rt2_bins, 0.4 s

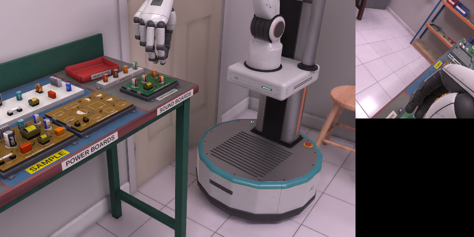R 720 25 946, 1 1 -100, 91 40 1, 25, tips 22 43 176, 33 90 178, 9 89 178, -14 57 94, -30 56 84. Camera 1552 881 1377, -64 -60 -48, -69 72 1

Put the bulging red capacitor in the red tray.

0 110 110 111 127 125 192 208 128 128 128 128 128 128 128 128 128 128 128 128 128 128 128
